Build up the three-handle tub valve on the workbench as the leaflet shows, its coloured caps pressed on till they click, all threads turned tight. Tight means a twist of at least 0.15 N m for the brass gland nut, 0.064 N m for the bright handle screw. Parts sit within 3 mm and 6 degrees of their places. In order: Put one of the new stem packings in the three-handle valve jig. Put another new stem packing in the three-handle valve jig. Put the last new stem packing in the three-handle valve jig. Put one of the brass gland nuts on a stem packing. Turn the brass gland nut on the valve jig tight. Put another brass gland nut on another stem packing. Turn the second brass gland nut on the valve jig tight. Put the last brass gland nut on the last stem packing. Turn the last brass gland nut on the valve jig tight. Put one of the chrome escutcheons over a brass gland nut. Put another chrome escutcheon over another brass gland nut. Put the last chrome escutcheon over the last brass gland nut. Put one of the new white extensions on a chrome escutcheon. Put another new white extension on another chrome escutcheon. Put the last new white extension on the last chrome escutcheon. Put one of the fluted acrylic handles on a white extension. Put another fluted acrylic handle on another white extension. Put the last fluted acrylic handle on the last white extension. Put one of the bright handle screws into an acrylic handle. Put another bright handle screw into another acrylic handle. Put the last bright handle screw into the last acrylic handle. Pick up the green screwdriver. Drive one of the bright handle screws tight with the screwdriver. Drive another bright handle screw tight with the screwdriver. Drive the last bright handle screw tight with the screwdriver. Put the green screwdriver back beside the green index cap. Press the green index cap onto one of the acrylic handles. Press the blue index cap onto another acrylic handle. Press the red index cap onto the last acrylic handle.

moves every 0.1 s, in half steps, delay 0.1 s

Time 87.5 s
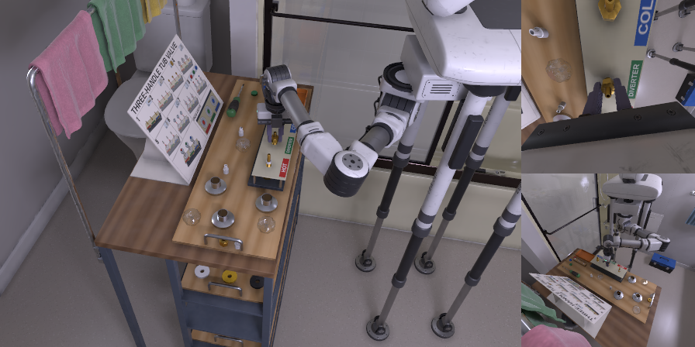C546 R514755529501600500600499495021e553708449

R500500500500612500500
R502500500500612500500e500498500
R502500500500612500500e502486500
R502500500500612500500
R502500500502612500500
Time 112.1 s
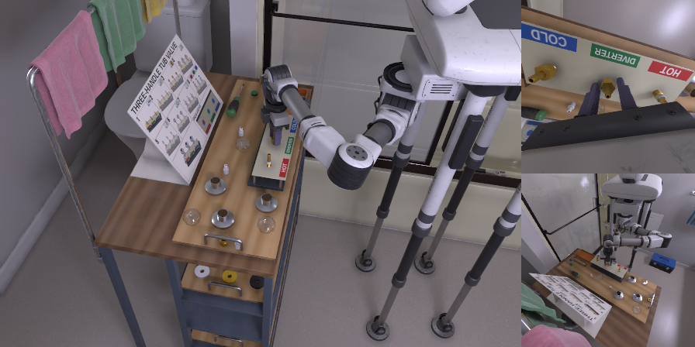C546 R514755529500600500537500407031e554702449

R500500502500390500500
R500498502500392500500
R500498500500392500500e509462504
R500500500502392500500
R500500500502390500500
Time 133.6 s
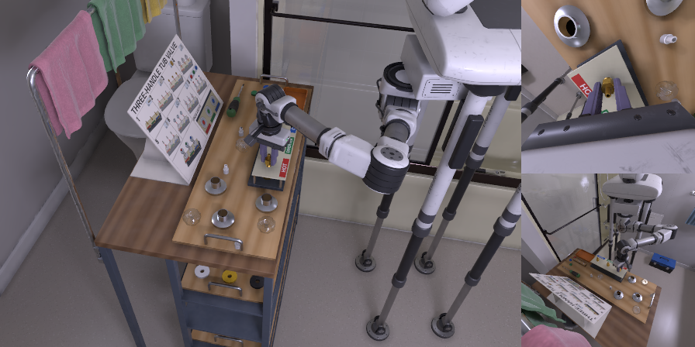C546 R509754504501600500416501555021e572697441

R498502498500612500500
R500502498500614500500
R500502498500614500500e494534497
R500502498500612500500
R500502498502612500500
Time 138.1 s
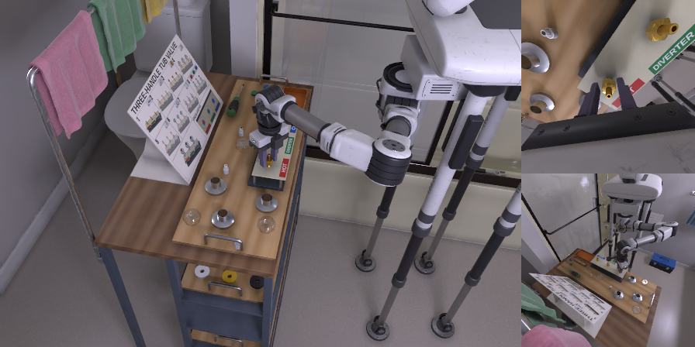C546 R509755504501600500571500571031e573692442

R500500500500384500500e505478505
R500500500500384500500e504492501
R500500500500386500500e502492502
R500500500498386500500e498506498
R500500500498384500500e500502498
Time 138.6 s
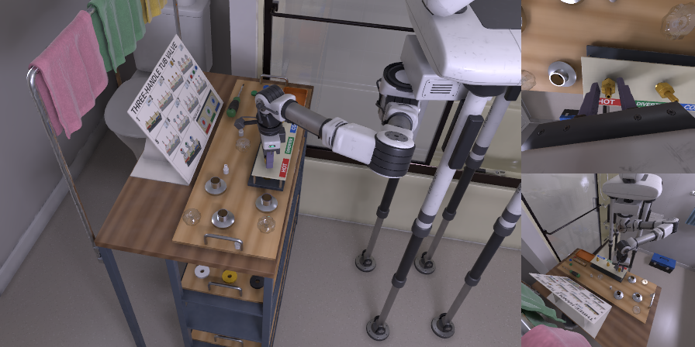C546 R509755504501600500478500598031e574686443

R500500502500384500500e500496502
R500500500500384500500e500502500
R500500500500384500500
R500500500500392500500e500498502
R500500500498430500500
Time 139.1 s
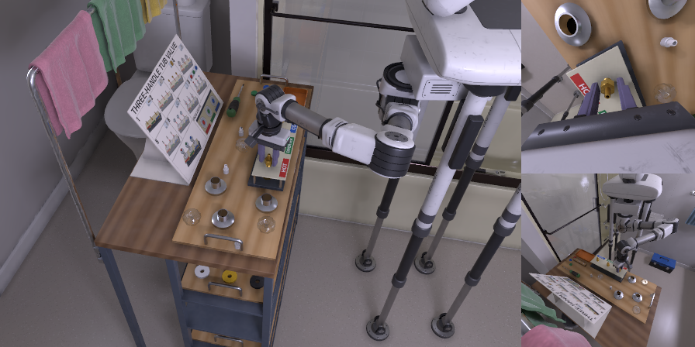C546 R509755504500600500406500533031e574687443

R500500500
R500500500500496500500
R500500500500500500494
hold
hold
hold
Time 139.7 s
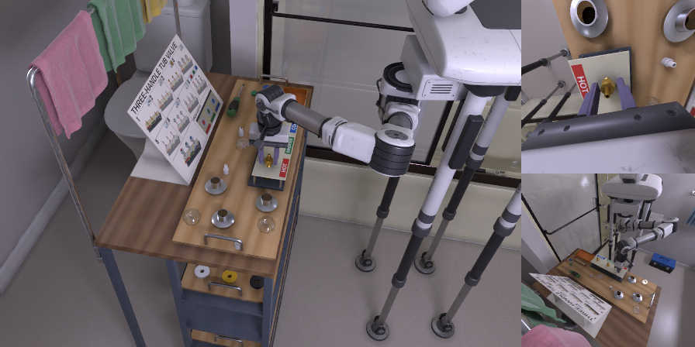C546 R509755504501600500401501512031e574686444

R500500500500500500494
hold
R498500500500500500494
hold
hold
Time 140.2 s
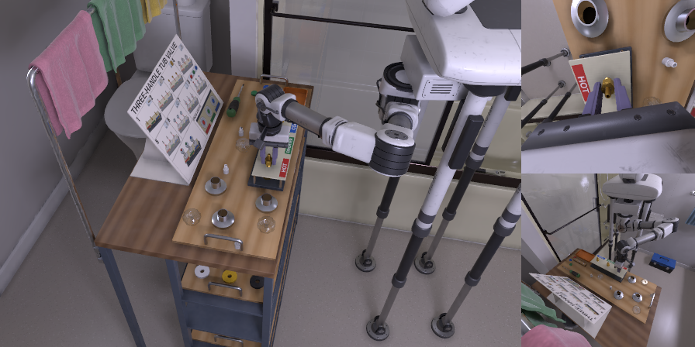C546 R509755504501600500401501512021e574686444

hold
R498500500500544500500e497522493
R498500500502588500500
R498500500502610500500
R498500500500612500500
R498500500500614500500
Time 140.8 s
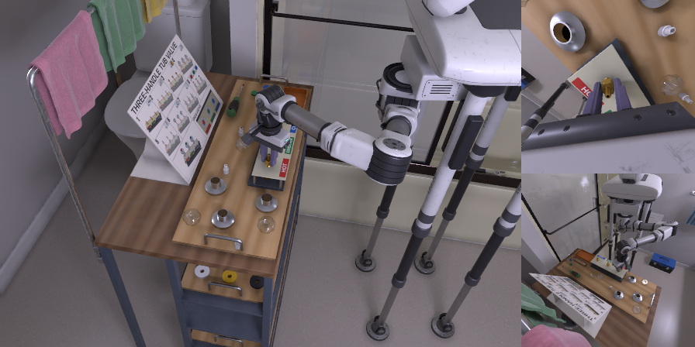C546 R509755504501600500423501564021e573691442

R498500500502614500500
R498500500502614500500
R498500500502614500500
R498500498502614500500e497534493
R500500498502614500500
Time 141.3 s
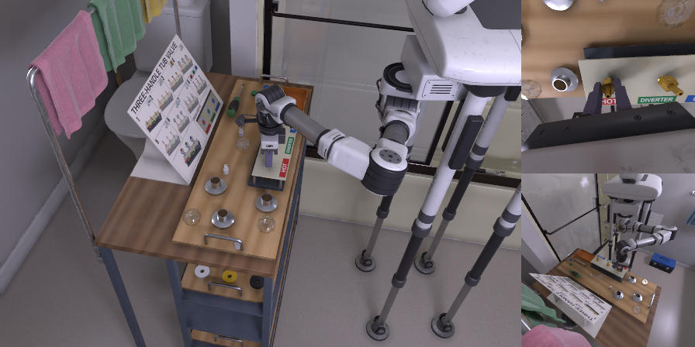C546 R509755504501600500511500599021e572698441

R500500498502612500500
R500498498502612500500
R498498498500614500500
R498498498500614500500e494534497
R498498498500614500500
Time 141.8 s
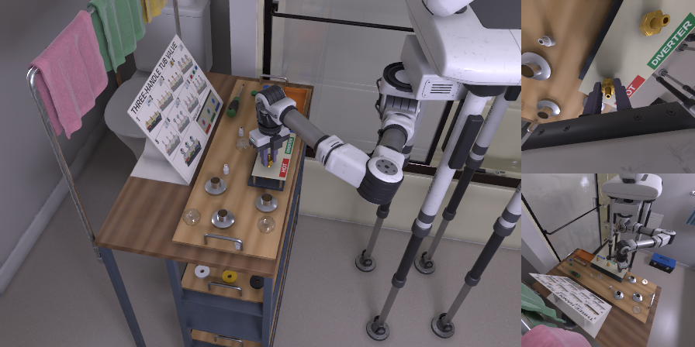C546 R509755504501600500589500546021e571705440

R498498498500614500500e498518498
R498498498502614500500e504486501
R498498498500612500500
R498498498500612500500
R498498498500614500500
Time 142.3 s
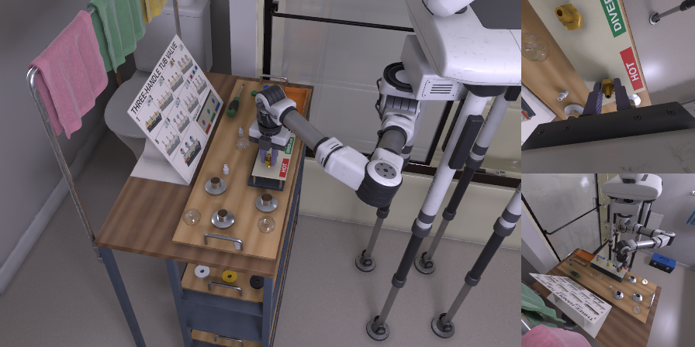C546 R509755504501600500588499452021e570707440

R498498498500614500500e500496500
R498498498500614500500e507482497
R498498498500614500500
R498498498500614500500
R498498498502614500500
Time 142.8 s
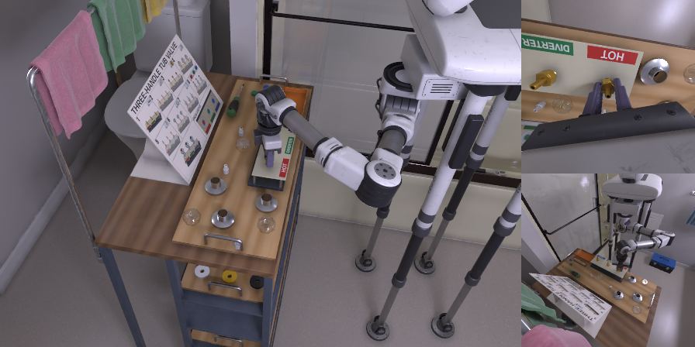C546 R509755504501600500508499400021e570708440

R498498498502608500500
R498498498500580500500
R498498498500548500510
R498498498500522500500
hold
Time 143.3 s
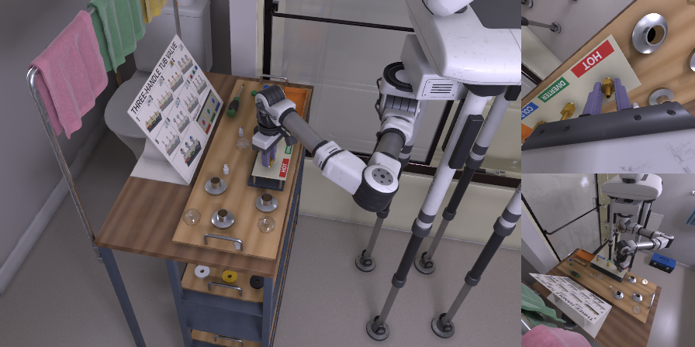C546 R509755504501600500442500418021e569712440

hold
hold
hold
R502500500500492500500
R500500500500456500500
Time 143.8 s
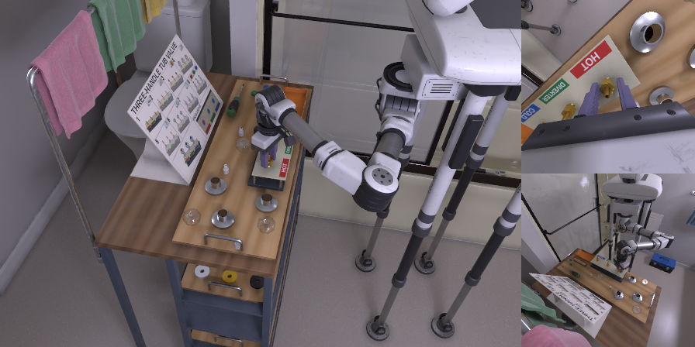C546 R509755504501600500442500419031e569712440

R500500500500414500500
R500500500500390500500
R500500500500386500500
R500500500500386500500
R500500502500384500500
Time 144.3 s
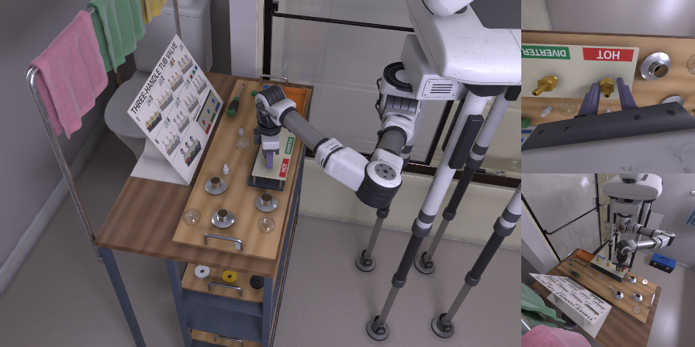C546 R509755504501600500516500401031e570708440

R500500500500384500500
R500500500498384500500
R500500500500386500500
R500498502500386500500
R500500500500384500500
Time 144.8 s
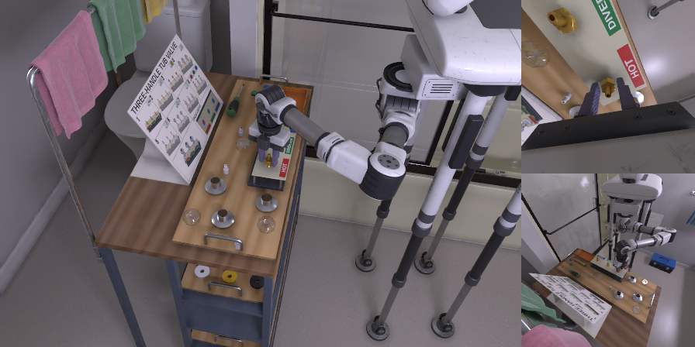C546 R509755504500600500592500461031e571701440

R500500500500384500500
R500500500500384500500
R500498500500386500500
R500500500500386500500
R500500500500384500500
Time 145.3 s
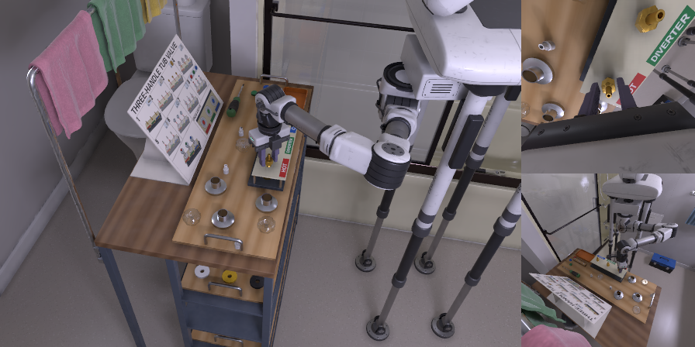C546 R509755504501600500582500557031e573694441

R500500502500384500500
R500500500500384500500e504470509
R500500500500386500500e502496502
R500500500500386500500
R500500500500384500500e498504500
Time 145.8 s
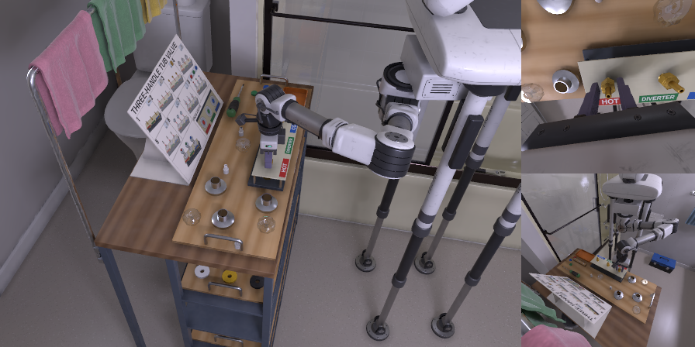C546 R509755504500600500496500600031e574687443

R500498500498384500500e498504498
R500500500500384500500
R500500500500384500500e500502500
R500500500500384500500e500502500
R500500500500392500500
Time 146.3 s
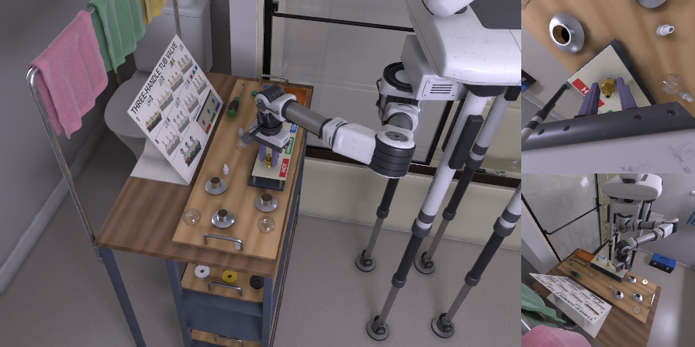C546 R509755504500600500413500549031e574687443

R500500500500430500500
hold
R500500500500496500500
R500502500500500498494
hold
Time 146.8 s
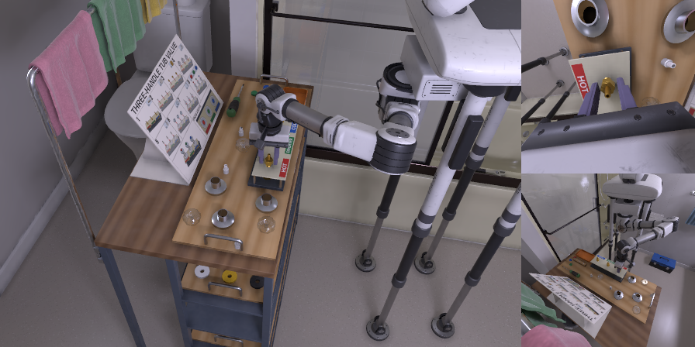C546 R509755504500600500401500511031e575685444

R500500500500500500500
hold
R500500500500500500494
R500500500
R498500500500500500494
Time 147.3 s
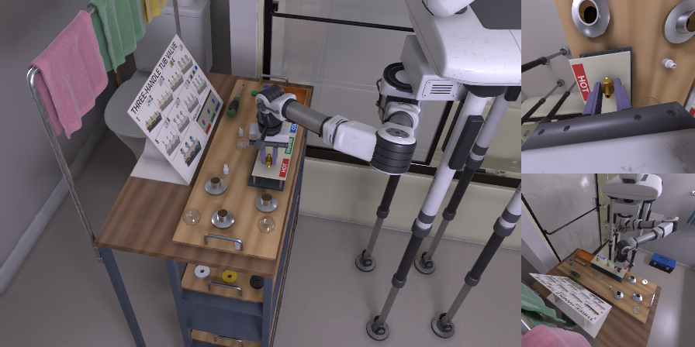C546 R509755504501600500401501510021e574685444

hold
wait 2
R498500500500544500500
R498500500500588500500
R498500500500612500500e492540488
R498500500500614500500
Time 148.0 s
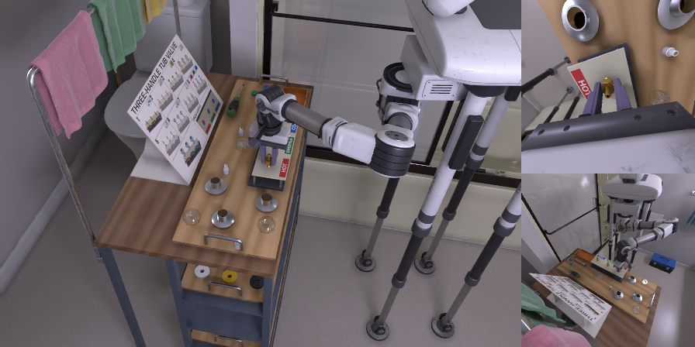C546 R509755504501600500407501538021e574687443

R500500500500614500500
R500500500502614500500
R500500500502614500500
R500500500500612500500
R500500500500612500500
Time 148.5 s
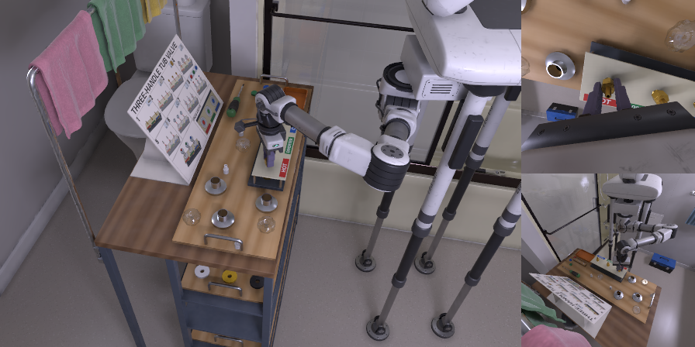C546 R509755504501600500481500598021e572696441

R500500498502612500500e494534497
R500500498502614500500
R500500498502614500500
R500500498500612500500
R500500498500612500500
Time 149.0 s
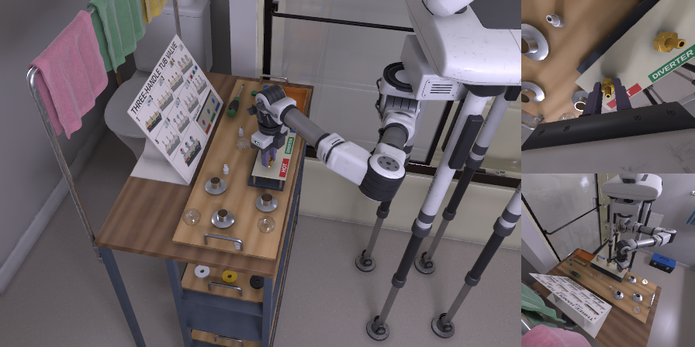C546 R509755504500600500571500570021e571703440

R500500498500612500500
R500500498500614500500e494532499
R498500498500614500500e496520499
R498500498500614500500e502488500
R498500498500612500500
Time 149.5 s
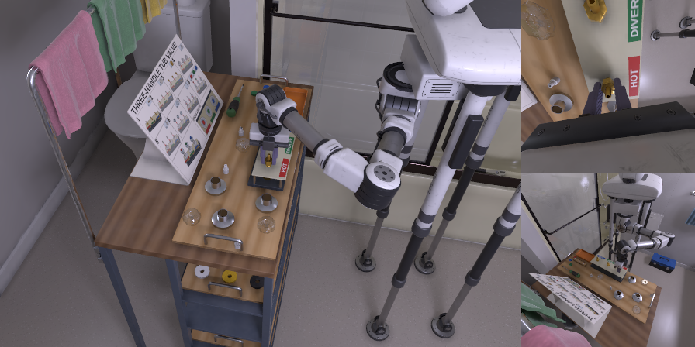C546 R509755504500600500598500479021e570710440

R498500498500612500500
R498500498500612500500
R498498498500614500500e502488500
R498498498500614500500e504480501
R498498498500612500500
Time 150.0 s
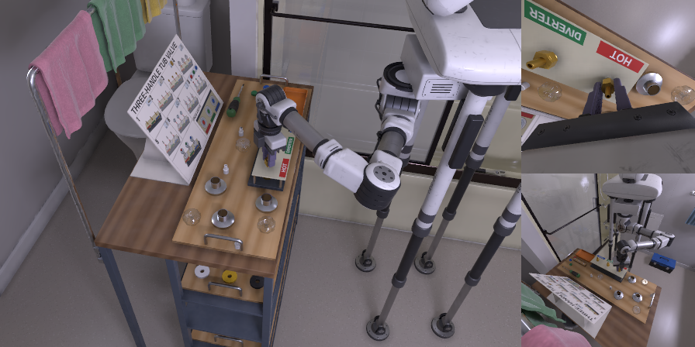C546 R509755504500600500537500407021e570709440

R498498498500612500500
R498498498500608500500
R498498498500580500500
R498498498500548500510
R498498498500522500500
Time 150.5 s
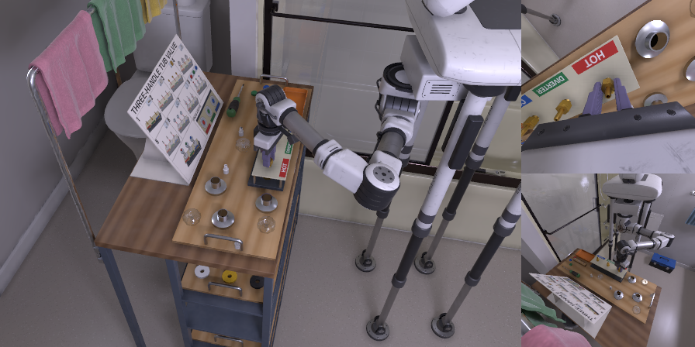C546 R509755504500600500450500414021e570710440

hold
hold
hold
R500500500
R500500502500492500500
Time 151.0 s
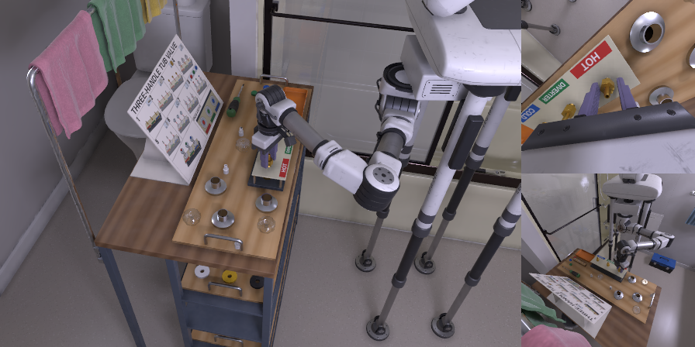C546 R509755504500600499441500419031e570711440

R500500500500454500500
R500500500500414500500
R500500500500390500500
R500500500500386500500
R500500500500384500500
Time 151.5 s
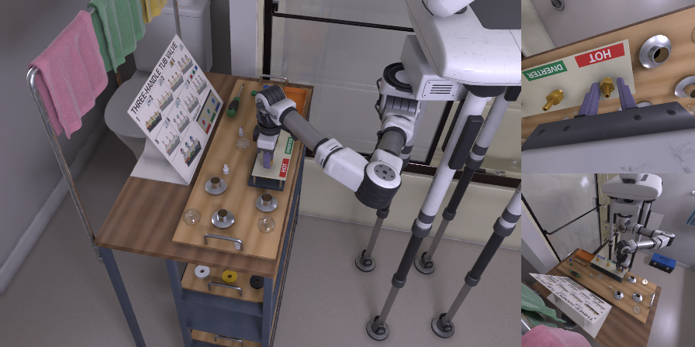C546 R509755504500600500487500401031e570708440

R500500500500384500500
R500500500500384500500
R500500500500384500500
R500500500500386500500
R500500500500386500500
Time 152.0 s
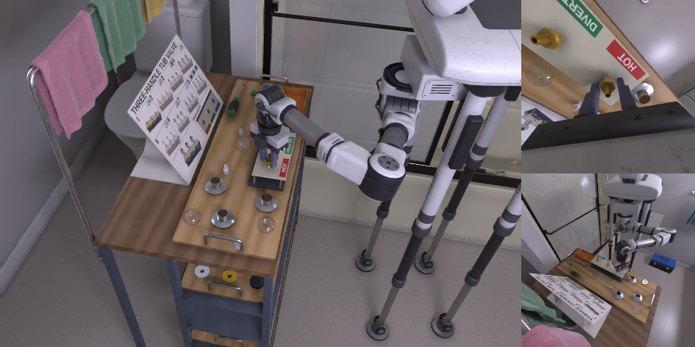C546 R509755504501600500577499436031e572702440

R500500500500384500500
R500500500500384500500
R500498502500384500500
R500498502500386500500
R500500500500386500500
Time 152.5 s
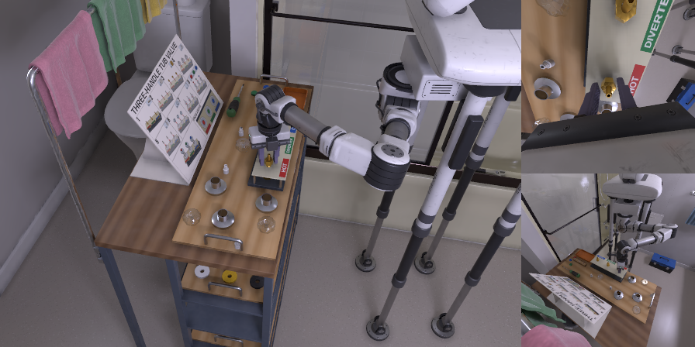C546 R509755504501600500595499531031e573694442

R500500500500384500500
R500500500500384500500
R502500500500384500500e502494502
R500500500500386500500e500502498
R500500500498386500500e500496500
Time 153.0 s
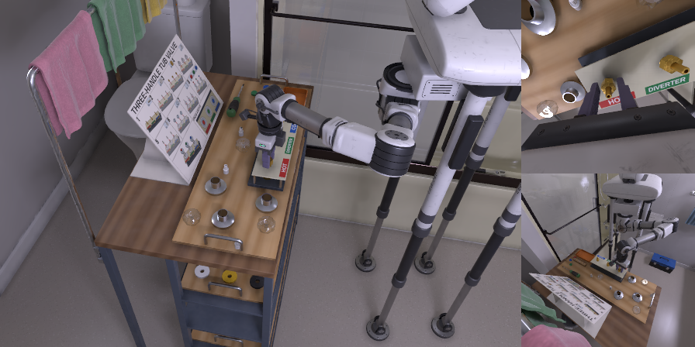C546 R509755504501600500525500597031e574686443

R500500500498384500500e498502500
R500500500500384500500
R500500500500384500500e500504498
R500500500500384500500e498504500
R500500502500386500500
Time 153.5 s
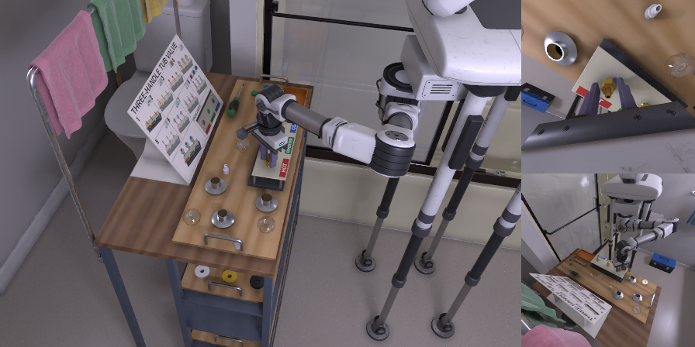C546 R509755504501600500431500573031e574686443

R500500500500392500500e498506500
R500500498498430500500e497518495
R500500500500470500500
hold
R500500500500500500494
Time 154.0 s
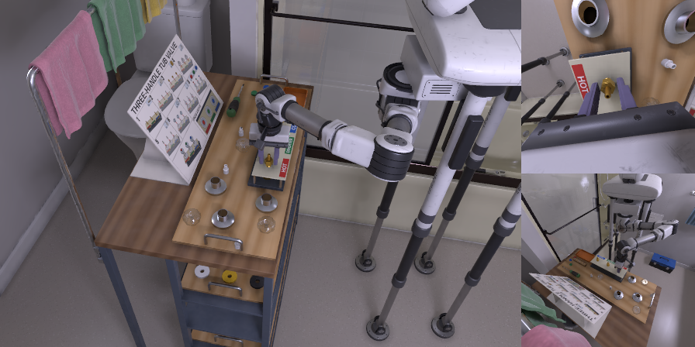C546 R509755504500600500400500510031e574689443

hold
hold
hold
hold
hold
hold
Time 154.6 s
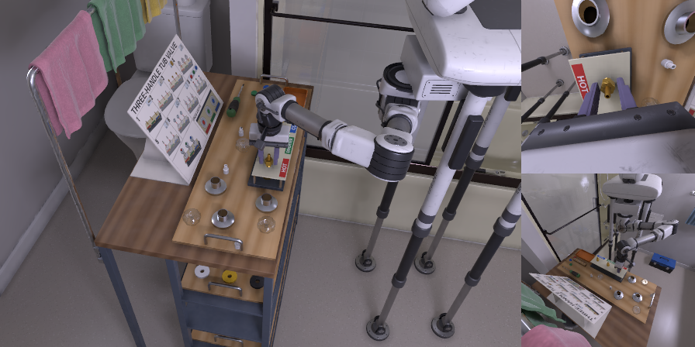C546 R509755504500600500400500510031e574689443

R500500500500500500494
hold
R498500500500500500494
hold
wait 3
R498500500500544500500
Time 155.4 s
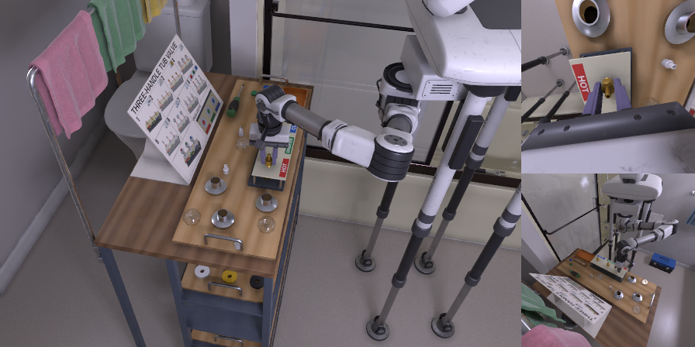C546 R509755504501600500400501510021e574689443

R498500500500588500500
R500500500500612500500
R500500500500614500500
R500500500500614500500e493538493
R500500500500614500500
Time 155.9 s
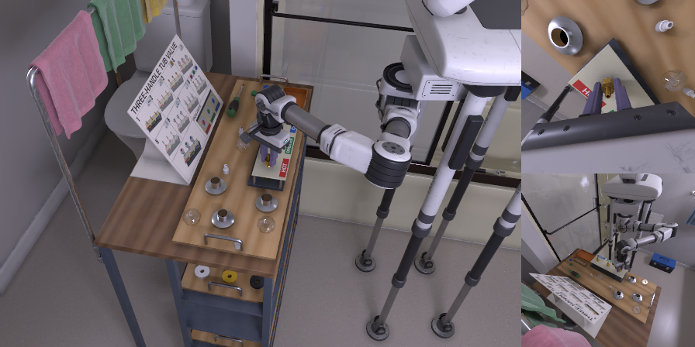C546 R509755504500600500429501570021e573694441

R500500500502614500500
R500500500502614500500
R500498498500614500500
R500498498500614500500
R500498498500612500500
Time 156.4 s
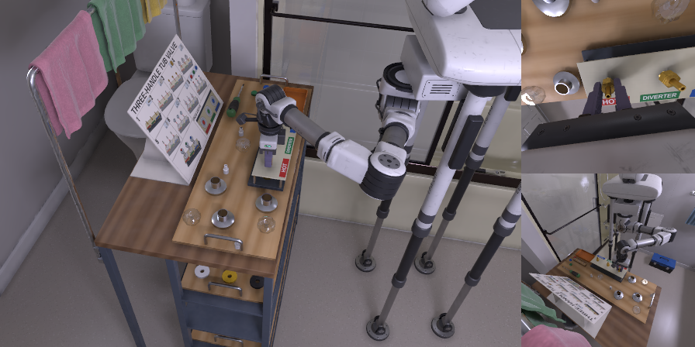C546 R509755504500600500520500598021e572702440

R500498498500612500500
R500498498500614500500e494530499
R500498498500614500500
R500498498500614498500e496516499
R500498498500614498500e502484500
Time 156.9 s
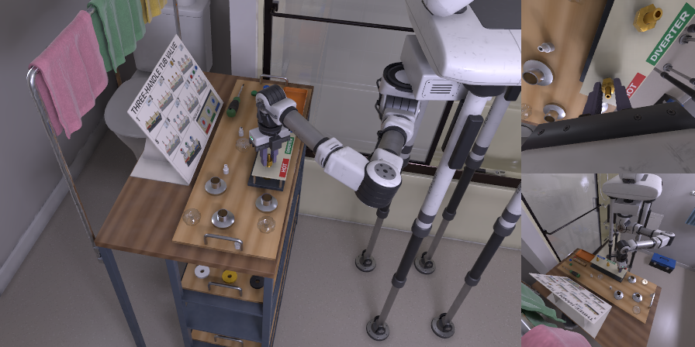C546 R509755504500600500593500537021e570709440

R498498498500614500500
R498498498500612500500
R498498498500612500500
R498498498500614500500e502498498
R498498498500614500500e504480501
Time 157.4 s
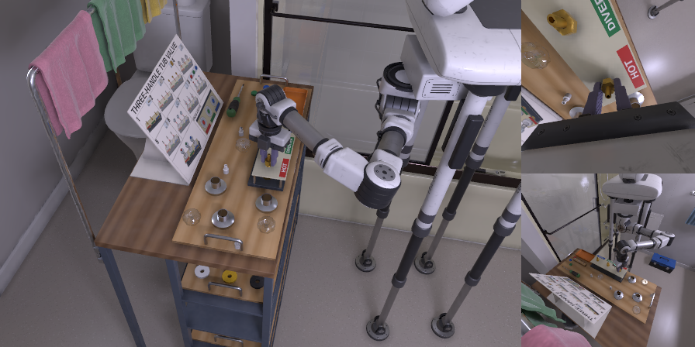C546 R509755504500600500582499443021e570709440

R498498498500614500500
R498498498500614500500
R498498498502614500500
R498498498502612500500
R498498498500608500500
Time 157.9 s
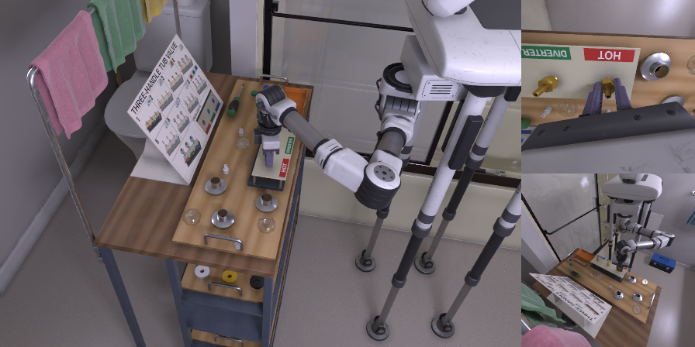C546 R509755504501600500497500400021e570710440

R498498498500580500500
R498498498500548500510
R498498498500520500500
hold
R498498498500500500500
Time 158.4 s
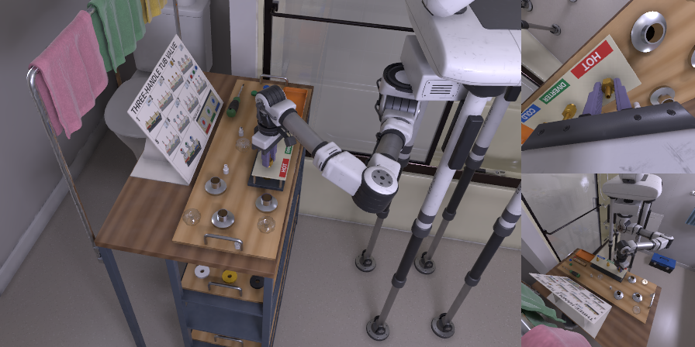C546 R509755504501600500441500420021e569713440

hold
hold
R500500500500492500500
R500500500500456500500
R500500500500414500500
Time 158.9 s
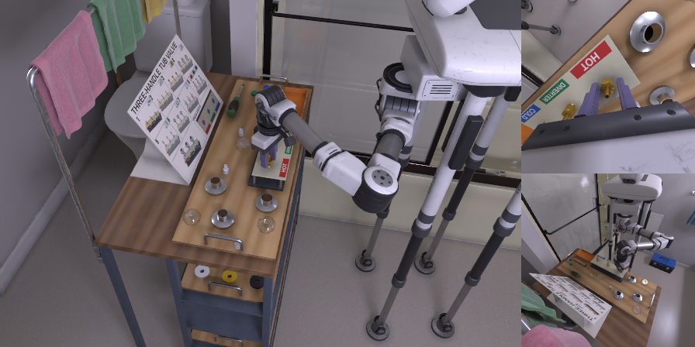C546 R509755504501600500442500419031e569713440

R500500502500390500500
R500500502500386500500
R500500500500384500500
R500500500500384500500
R502500500500384500500
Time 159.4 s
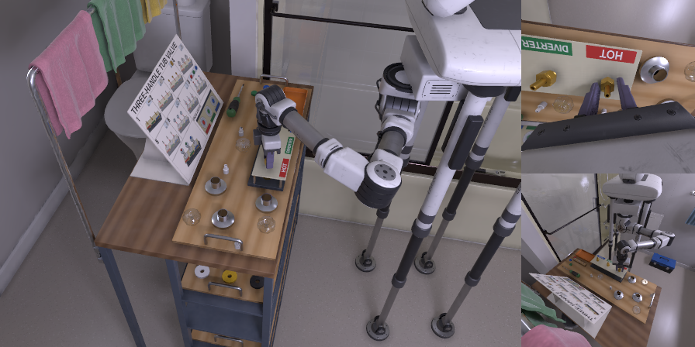C546 R509755504500600500525500403031e570708440

R500500500500386500500
R500500500500386500500
R500500500500384500500
R500498500500384500500
R500498500500384500500
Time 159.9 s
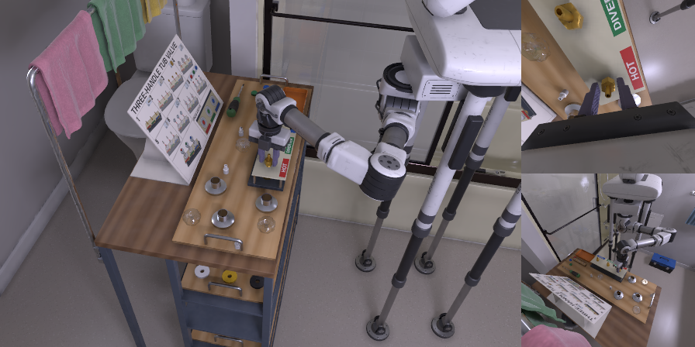C546 R509755504500600500595500469031e572701440

R500500500500384500500
R500500500500386500500
R500500500500386500500
R500500500500384500500
R500500502500384500500e503472507
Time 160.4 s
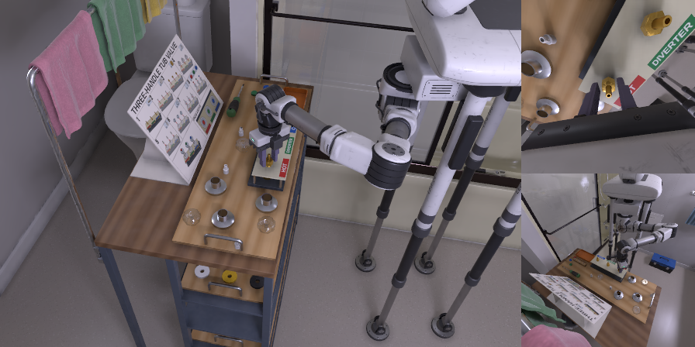C546 R509755504500600500577500564031e573693442

R500500502500386500500
R500500500500386500500
R500500498500384500500e502492502
R500498500500384500500e500500500
R500500500500384500500e500498502
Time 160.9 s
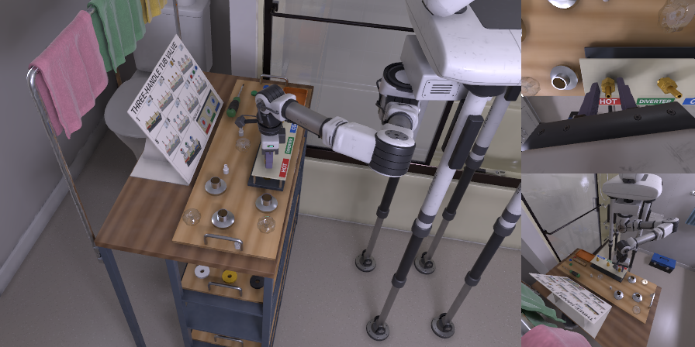C546 R509755504500600500487500599031e574686443

R500500500500384500500e498504500
R500500500500384500500
R500500500500386500500e500500500
R500500500498392500500e496508499
R500500500500430500500
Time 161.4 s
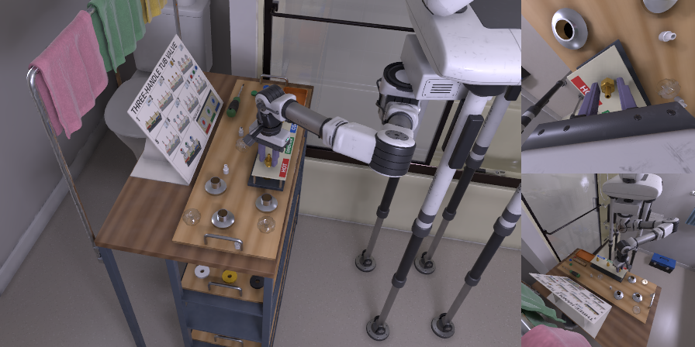C546 R509755504500600500409500542031e574686443

R500500500500470500500
hold
R500500500500500500494
hold
R500500500
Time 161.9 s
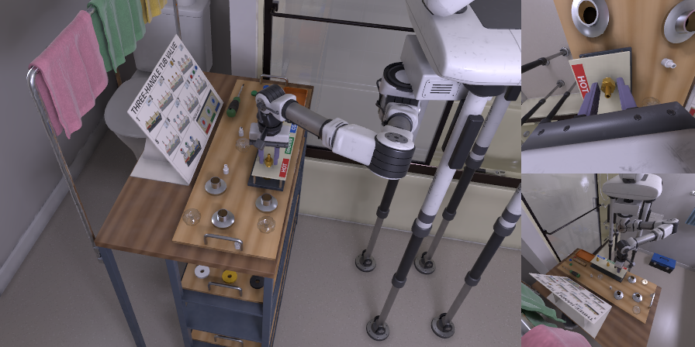C546 R509755504500600500401500511031e574687443

hold
hold
R500500500500500500494
hold
R498500500500500500494
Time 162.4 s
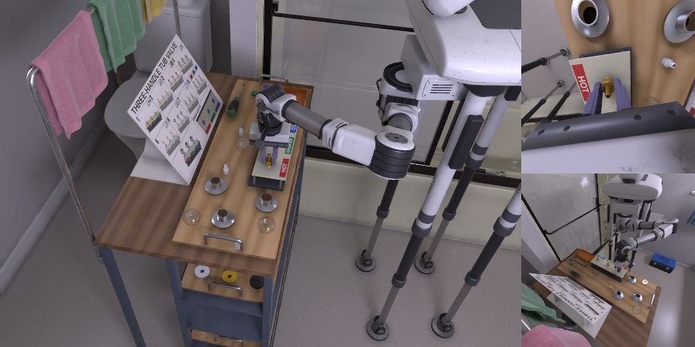C546 R509755504500600500401500511021e574687443

hold
hold
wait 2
R500500500500542500500
R500500500500586500500
R500500500500608500500
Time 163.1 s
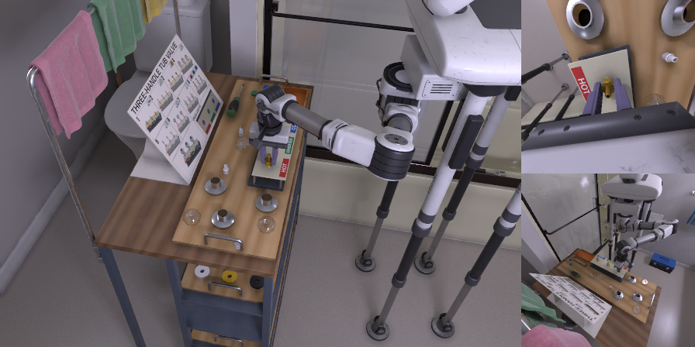C546 R509755504500600500404500529021e574688443

R500500500500610500500
R500500500500610500500
R500500500500610500500e493538493
R500500500500610500500
R500500500500610500500
